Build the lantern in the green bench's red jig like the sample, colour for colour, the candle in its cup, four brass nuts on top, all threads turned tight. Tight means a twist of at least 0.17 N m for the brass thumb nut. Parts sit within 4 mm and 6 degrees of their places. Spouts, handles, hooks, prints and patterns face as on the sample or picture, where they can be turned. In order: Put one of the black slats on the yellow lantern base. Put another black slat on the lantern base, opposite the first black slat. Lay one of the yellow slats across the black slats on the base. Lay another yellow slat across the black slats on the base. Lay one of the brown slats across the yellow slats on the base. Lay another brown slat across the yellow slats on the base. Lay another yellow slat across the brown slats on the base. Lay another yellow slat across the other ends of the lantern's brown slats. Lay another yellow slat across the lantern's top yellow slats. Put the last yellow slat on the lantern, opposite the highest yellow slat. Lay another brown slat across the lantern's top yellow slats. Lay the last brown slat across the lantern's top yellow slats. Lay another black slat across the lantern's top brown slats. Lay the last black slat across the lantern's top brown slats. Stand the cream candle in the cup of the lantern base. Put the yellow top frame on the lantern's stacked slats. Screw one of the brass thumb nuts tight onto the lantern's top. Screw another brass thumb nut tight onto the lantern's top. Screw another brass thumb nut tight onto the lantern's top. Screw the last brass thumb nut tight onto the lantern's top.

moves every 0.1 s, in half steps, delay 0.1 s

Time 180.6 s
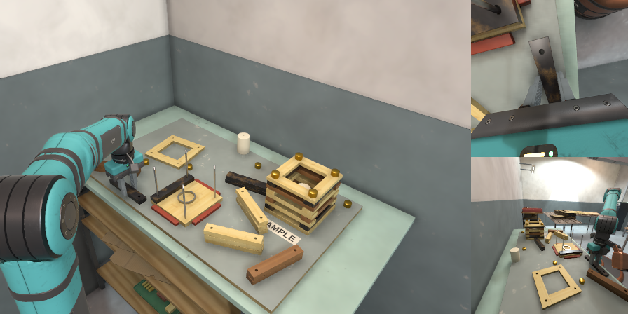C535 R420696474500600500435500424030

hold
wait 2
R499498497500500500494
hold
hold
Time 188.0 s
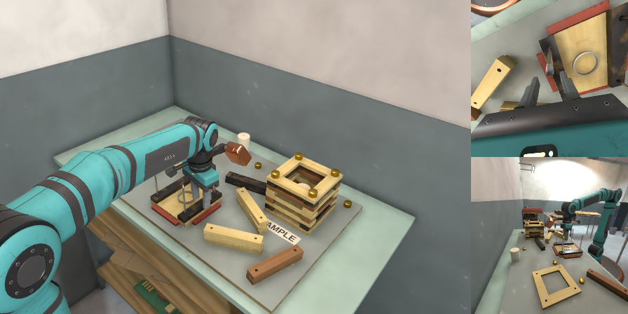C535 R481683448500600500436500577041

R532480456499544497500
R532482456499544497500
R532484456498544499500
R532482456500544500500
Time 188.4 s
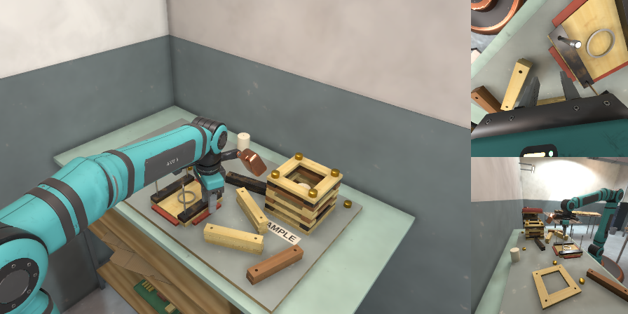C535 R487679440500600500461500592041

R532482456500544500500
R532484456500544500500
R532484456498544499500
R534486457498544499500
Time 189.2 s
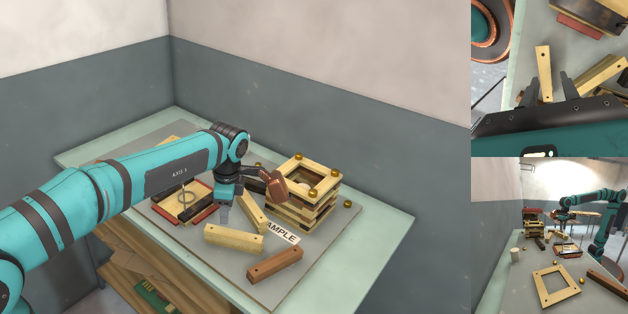C535 R500674424500600500518500598041

R512504485498516499500
R505508493
R499506496
R499502497500500500500
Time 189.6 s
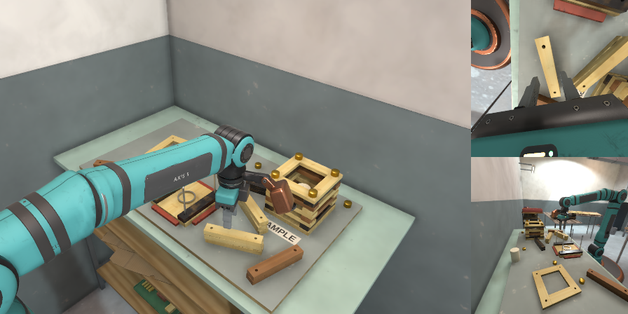C535 R502675422500600500527500596041

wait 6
R498498499
hold
hold
R498516499
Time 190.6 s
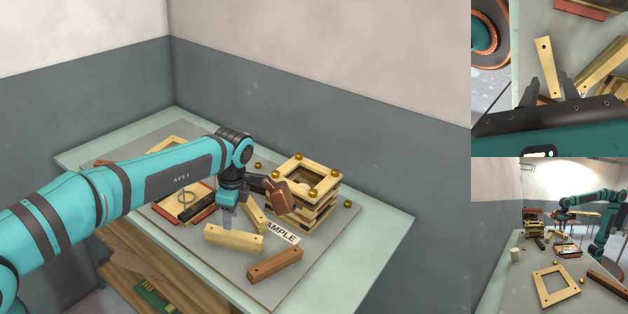C535 R502676422500600500527500596041

R498534499
R498552499
R499556497
R499546497
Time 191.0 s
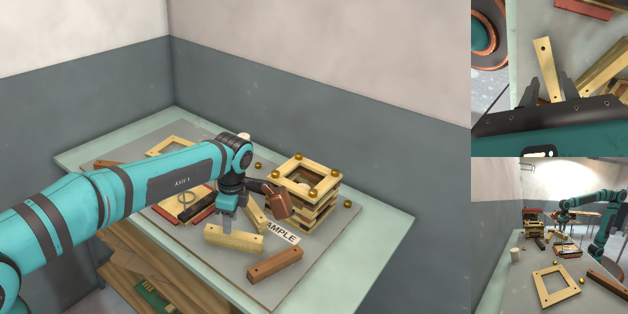C535 R502681422500600500527500596041

R499532497
hold
R498504499
hold
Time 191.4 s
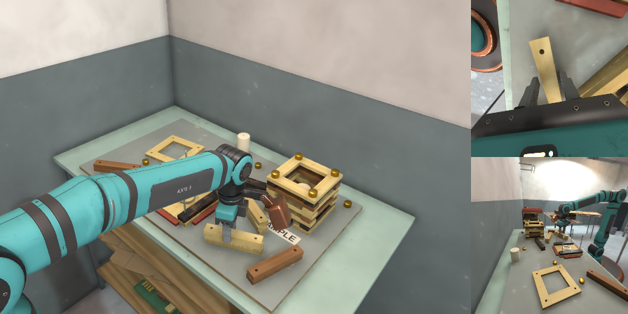C535 R502688422500600500527500596041

R499500497500502500494
hold
R499498497500500500494
hold
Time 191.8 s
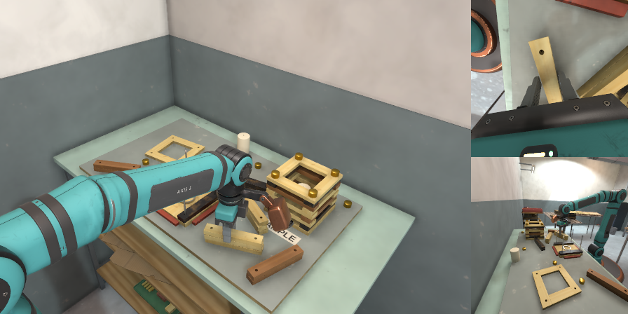C535 R502688422500600500528500596035

R498496499500500500494
hold
R500498500500500500494
hold
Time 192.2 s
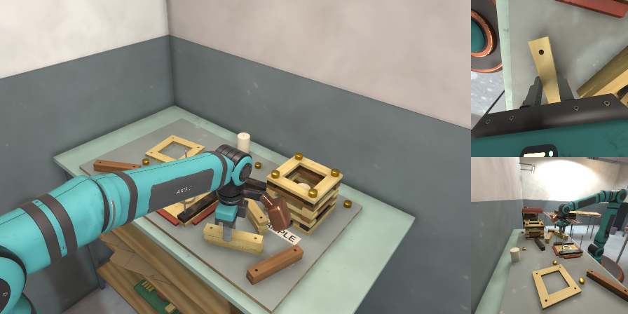C535 R502688422500600500528500596028

hold
hold
R499480497
R497458501
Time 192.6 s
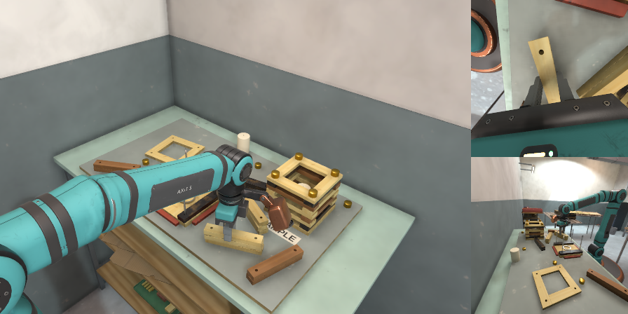C535 R502688422500600499528500596028

R490426516501504498500
R482404534500508500500
R470400560500514500500
R461410580500518500500
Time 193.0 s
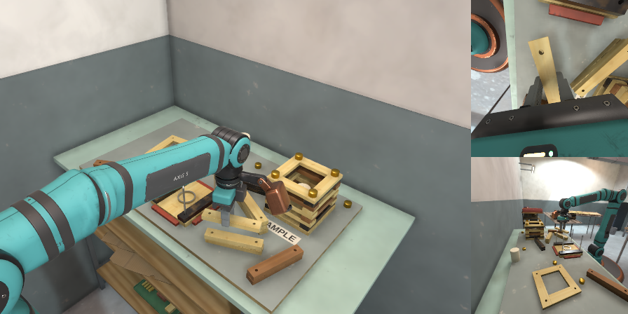C535 R500675426501600500531500595028

R453426598502520501500
R447438607502522501500
R445450612501524503500
R444460616499526502500
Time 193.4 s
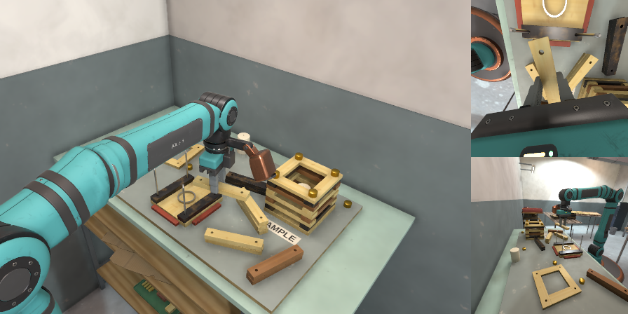C535 R492662444501600500543500590028

R444466616501526503500
R444470616502524501500
R448476605502522501500
R454486594502520501500
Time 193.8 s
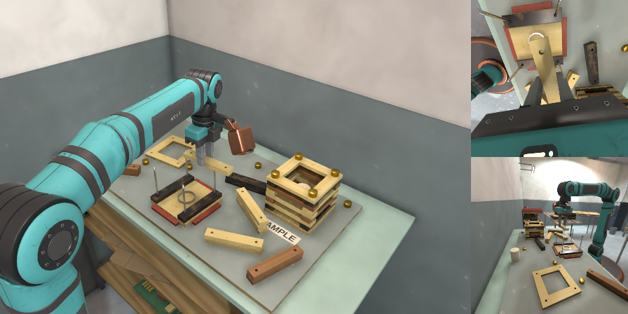C535 R482656465501600500557500582028

R465500570502516501500
R477510547500512500500
R488514523
R495512507
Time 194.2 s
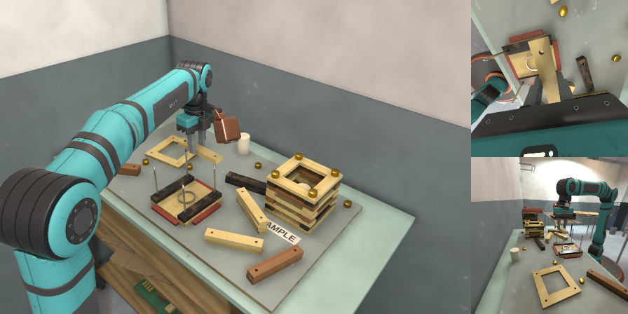C535 R476656478501600499565500576028

R498506499502500501500
hold
hold
hold
hold
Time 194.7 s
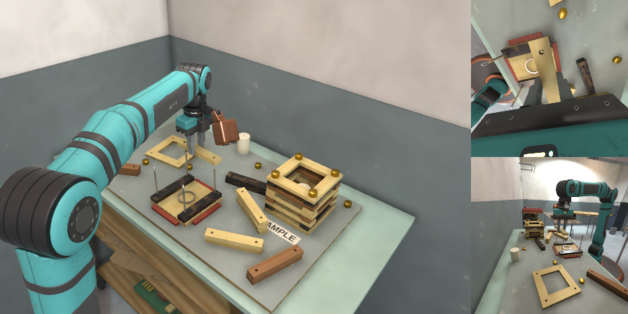C535 R475658478500600500565500576028

hold
hold
R501496496
hold
hold
R501496496
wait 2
R501506496
R501514496
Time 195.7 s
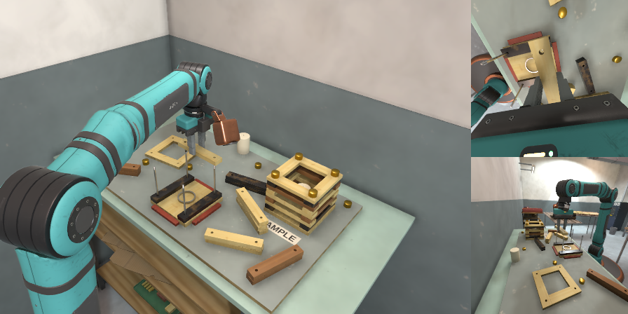C535 R476658478500600500565500576028

R501518496
R499520496
R499532497
R499546497
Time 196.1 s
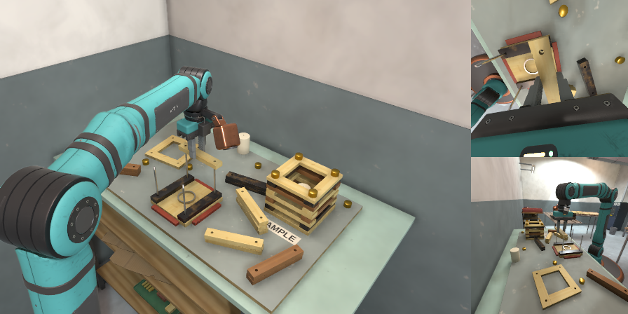C535 R476662478500600500565500576028

R501566498
R501580496
R501586496
R499582497
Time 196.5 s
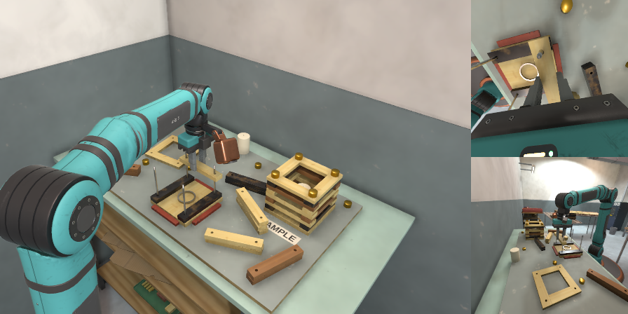C535 R476674478500600500565500576028

R499568497
R499550497
R501530496
R499516496
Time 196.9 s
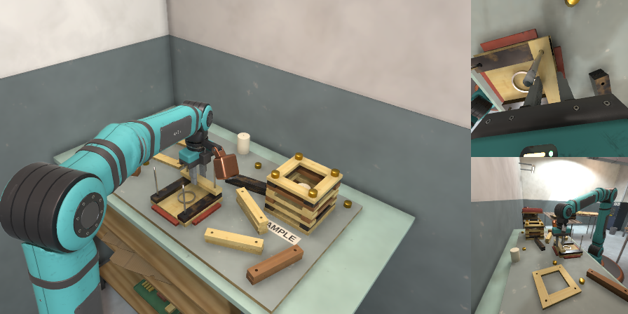C535 R476687478500600500565500576028

R501506498
hold
hold
hold
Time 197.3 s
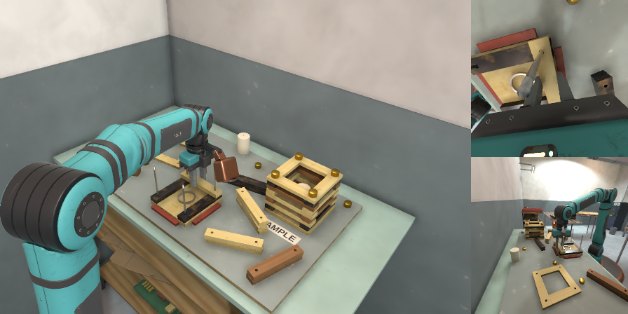C535 R476688478500600500565500576028

R499498497500500500513
hold
hold
hold
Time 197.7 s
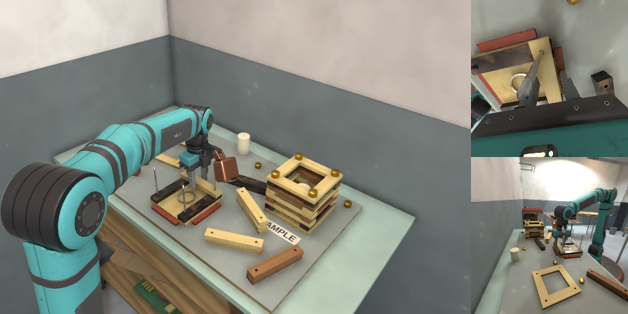C535 R476689478500600500565500576041

R501490496
R501476496
R501448496
R502416494
R505394487500498500500
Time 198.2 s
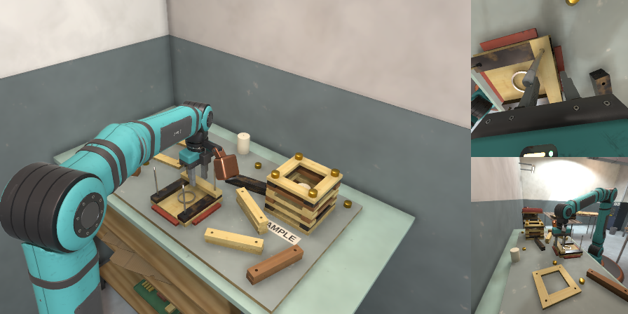C535 R476685478500600500565500576041

R511384476500496500500
R519390458500490500500
R529404436500486500500
R539432414500480500500
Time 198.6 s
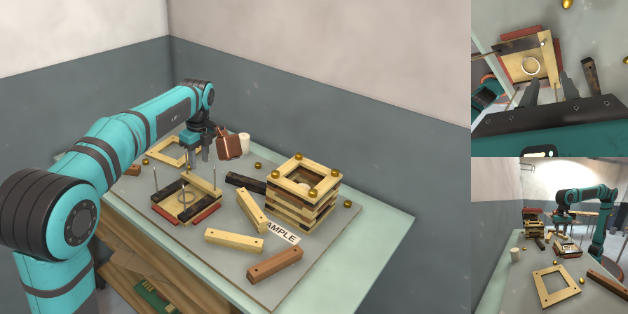C535 R478665474500600500563500578041

R546464400500478500500
R549494392500476500500
R550516388500474500500
R549530390500474500500
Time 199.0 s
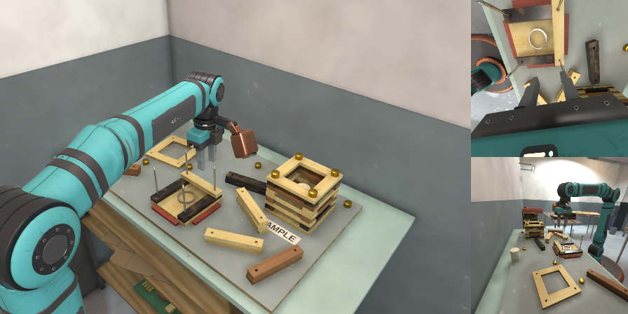C535 R487658455500600500550500586041

R549538392500476500500
R547544396498476499500
R547548398499478497500
R543554409499480497500
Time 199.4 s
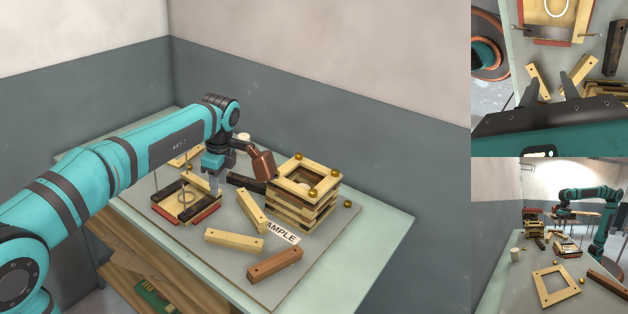C535 R495664438499600500538500593041

R536554423501482498500
R526552444500488500500
R515546465498492499500
R507536481
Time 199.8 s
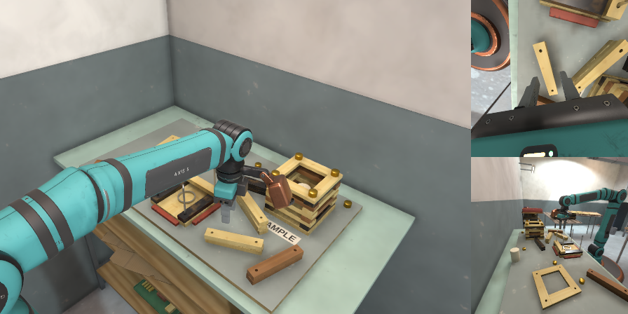C535 R501674424500600500526500596041

R503524492
hold
R498504499
R498500499
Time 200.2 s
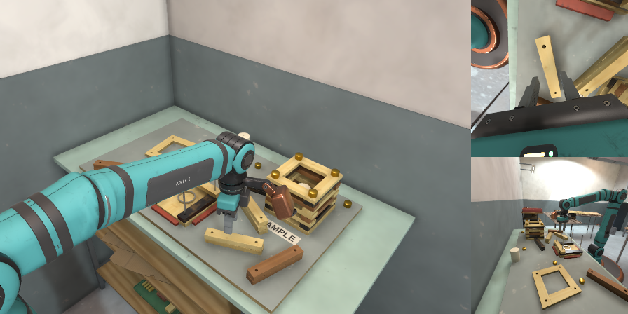C535 R503679421500600499525501597041

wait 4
R498498499
hold
hold
R498516499
R498534499
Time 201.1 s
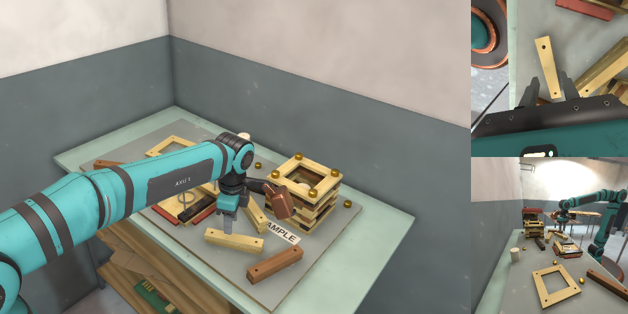C535 R502680422500600499525501597041

R499550497
R499554497
R499546497
R498532499
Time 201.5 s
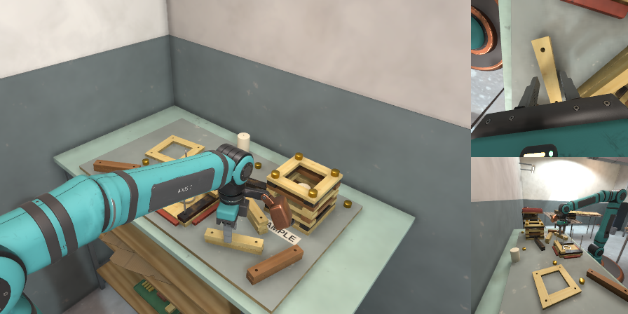C535 R502689422500600499525501597041

R498516499
hold
hold
R499498497502500501494
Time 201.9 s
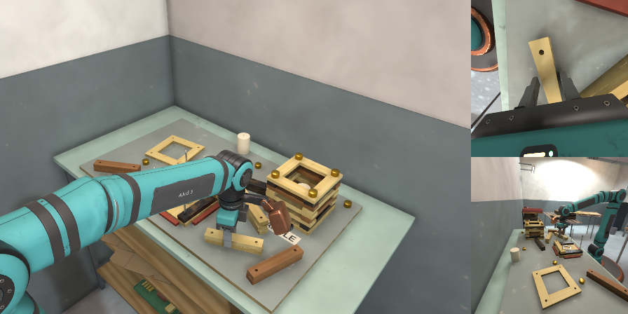C535 R502692422500600499525501597041

hold
R499498497500500500494
hold
R500498500501500498494
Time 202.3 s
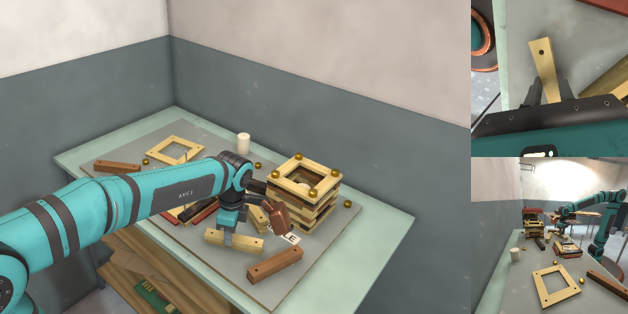C535 R502692422500600500525500597029

hold
R499498497500500500494
R499498497
hold
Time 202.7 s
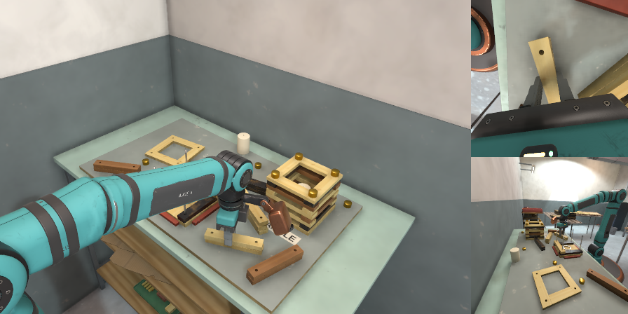C535 R502692422500600500525500597028

hold
R498482499
R498462499
R495430502
R490404505500502500500
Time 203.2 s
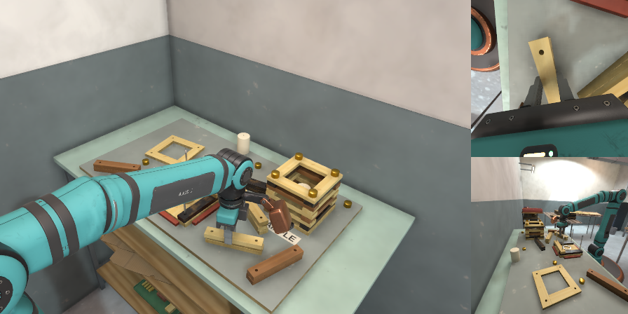C535 R502688422500600500525500597028

R478386514500506500500
R465384521500510500500
R447394534500514500500
R433408544500518500500
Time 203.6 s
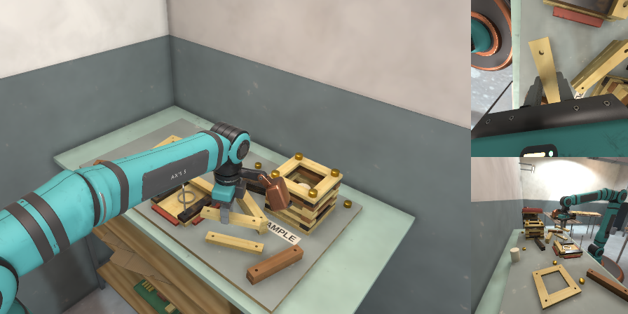C535 R499671424500600500528500596028

R419426554500522500500
R408444561501524503500
R400462566501526503500
R397476570501528503500
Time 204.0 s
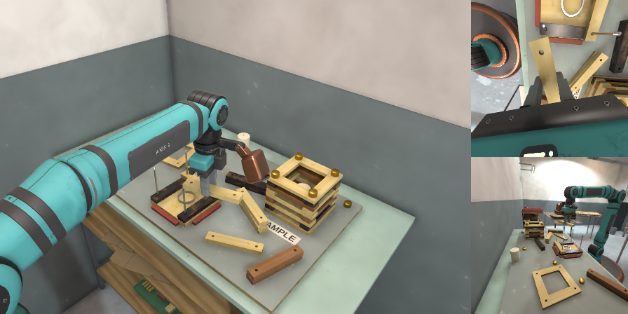C535 R486657433501600500541500591028

R397486570499528502500
R400494566499526502500
R411500560502524501500
R423506549502520501500
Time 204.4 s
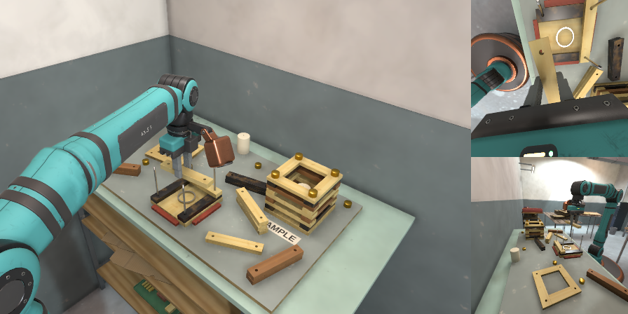C535 R467653446501600499556500583028

R445514536502514501500
R462520523499510502500
R481520510
R492514504
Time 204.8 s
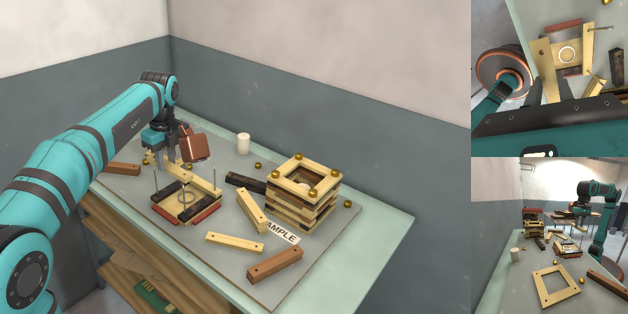C535 R456655454501600500564500577028

hold
hold
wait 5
R501498496
hold
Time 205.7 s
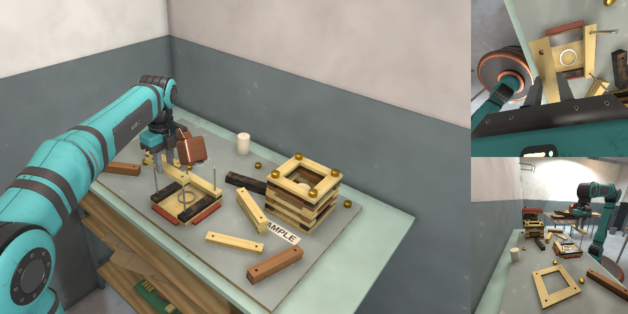C535 R455658455500600499565500576028

hold
hold
R499506497
R499512497
R501518498
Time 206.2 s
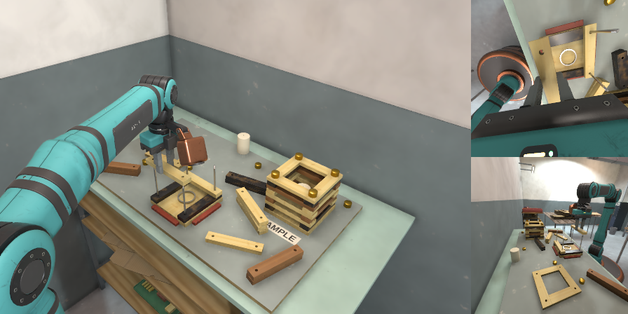C535 R455658454500600499565500576028

R501522496
R501534496
R499548497
R499566497
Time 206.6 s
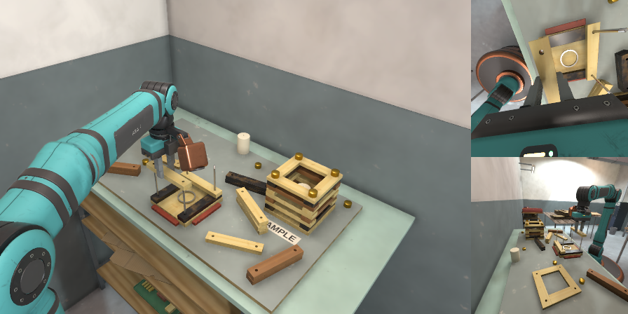C535 R455663454500600499565500576028

R499582497
R499586497
R501582498
R501566498
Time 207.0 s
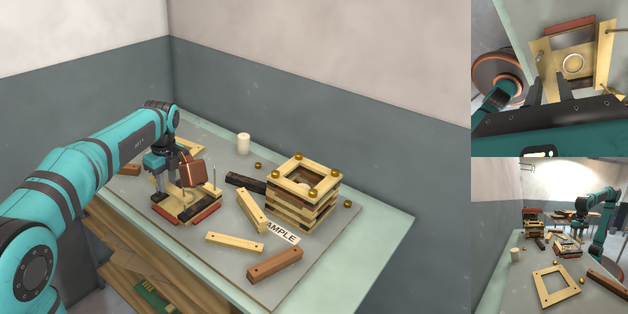C535 R455677454500600499565501576028

R499548496
R499530496
R499516497
R501506498
